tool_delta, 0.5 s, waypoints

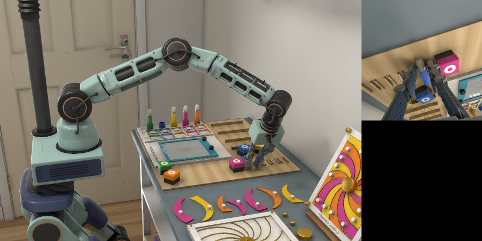R 252 707 1389, -17 90 39, -96 -7 -26, 25. Base. Camera 747, 0 37 93, 100 0 0

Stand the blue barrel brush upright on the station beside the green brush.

R501502504500500500500 B500500500
